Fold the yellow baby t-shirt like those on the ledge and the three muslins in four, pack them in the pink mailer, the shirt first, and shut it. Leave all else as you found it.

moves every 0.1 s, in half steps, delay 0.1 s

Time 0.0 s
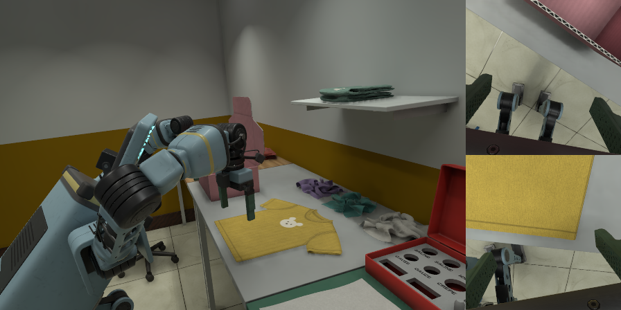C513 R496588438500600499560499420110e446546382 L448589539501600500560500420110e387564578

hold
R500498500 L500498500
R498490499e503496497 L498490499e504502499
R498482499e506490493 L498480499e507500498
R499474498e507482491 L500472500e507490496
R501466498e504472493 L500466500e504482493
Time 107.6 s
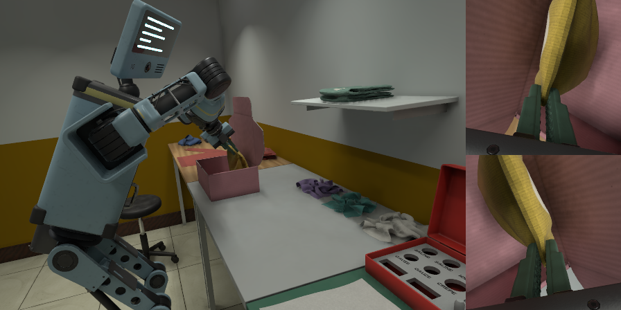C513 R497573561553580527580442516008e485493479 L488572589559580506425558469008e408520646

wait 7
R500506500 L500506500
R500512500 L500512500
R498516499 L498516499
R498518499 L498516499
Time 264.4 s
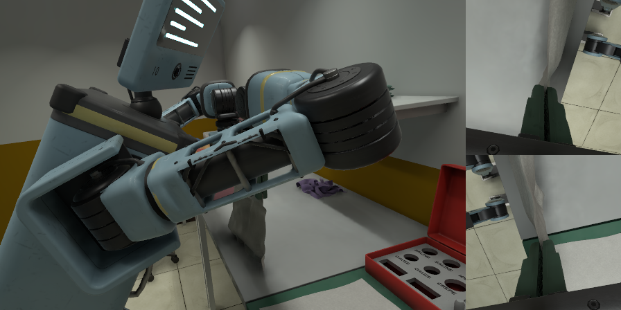C513 R512566408499600500596501528002e532511333 L496566460500600501404500471002e468513532

R544526512 L544526512e508518502
R550528514 L548526513
R551528516 L551528516500500500500
R554534515 L555534517
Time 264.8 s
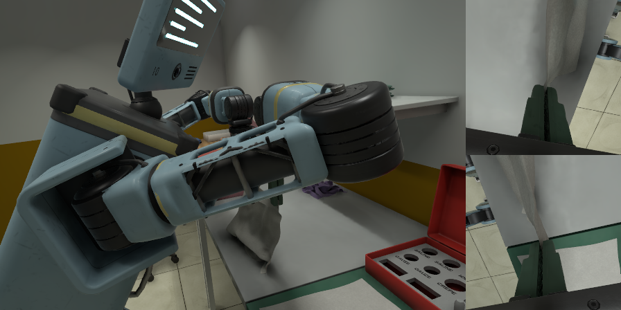C513 R522572410499600500596501529002e534516334 L506572463500600501404500471002e470516532

R558540516 L558538516
R558546516e508524517 L558544516
R557548518e508522517 L558548516e518520488
R557550518e508526517 L558550516
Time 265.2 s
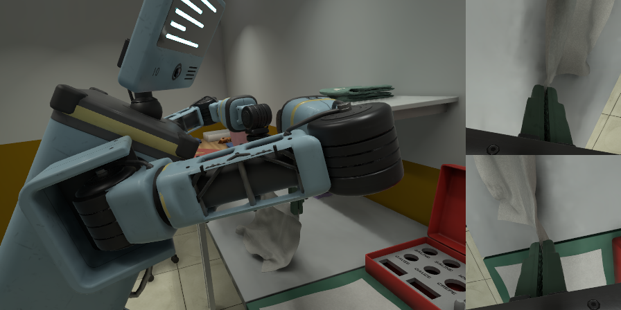C513 R534581414499600500596501529002e536521336 L518581467500600501404500471002e474522531

R558552516 L558550516
R556552516 L556552516
R555548517 L555548517
R553544517501502498500 L551544516498500499500
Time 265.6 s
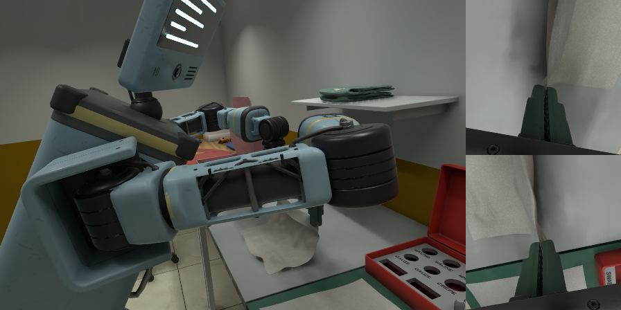C513 R546592418499600500596501529002e537528341 L530592471500600501404500471002e478528528

R550540516 L550540514
R546538513 L548536513
R544534512e502516523 L544534512e521514477
R540530511e501512525 L540530511
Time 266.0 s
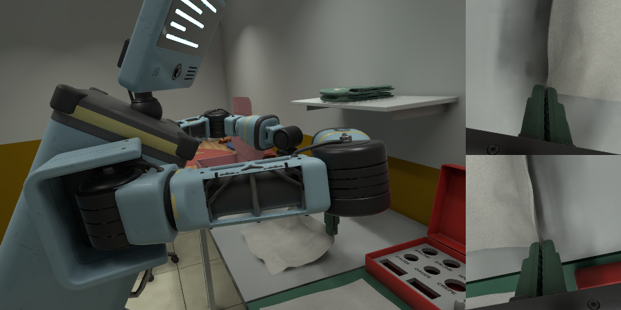C513 R557601421499600500596501528002e538534346 L541600474500600500404500471002e482534524

R536526512 L537526510
R531524509 L531522509
R525518507 L525516507
R515510504 L513510504
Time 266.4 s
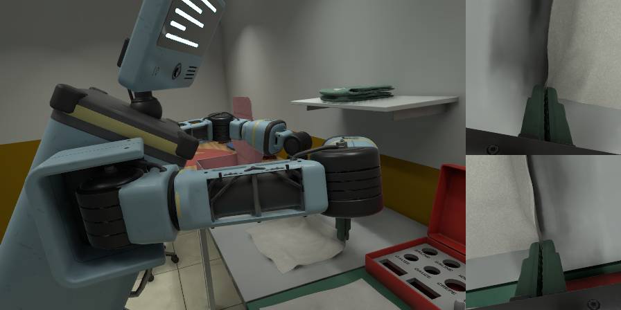C513 R564606423499600500596501528002e538537351 L548606476500600500404500471002e486537520

L504504501
hold
hold
R498498499 L500498500
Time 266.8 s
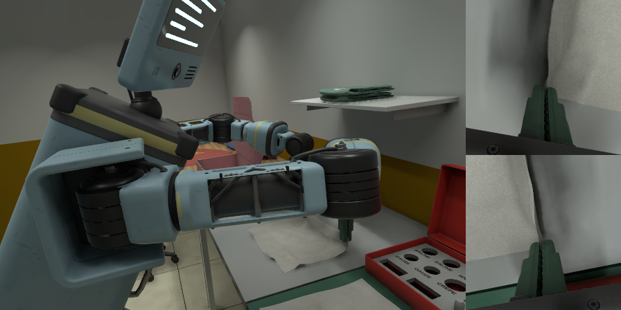C513 R565607423499600500596501528002e538538353 L549607476500600501404501471002e486538519

R494492498 L496492499
R490482497 L490482497
R485476494 L485476496
R481474493 L481474493
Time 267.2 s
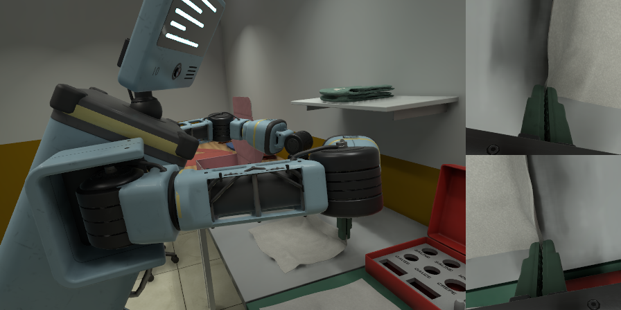C513 R564604423500600500596500528002e538537352 L548604476501600501404501471002e486537520

R479476492 L477476492
R475478493 L475480493
R471486492 L471486492
R467490491e499486483 L466490488
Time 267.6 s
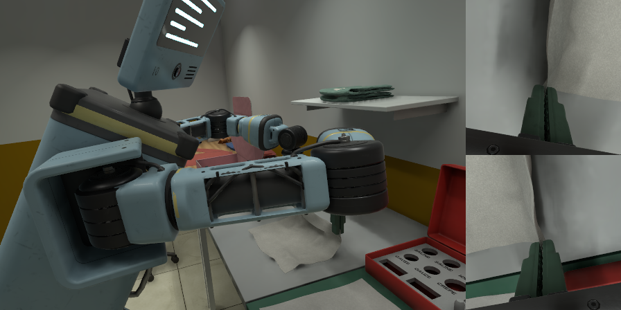C513 R559599421500600500596500528002e538534348 L543599474501600500404501471002e484534523

R463494490e499486483 L461494489
R461494489 L458496488
R460498487 L456498488e489486511
R458498488 L456498488e489490511
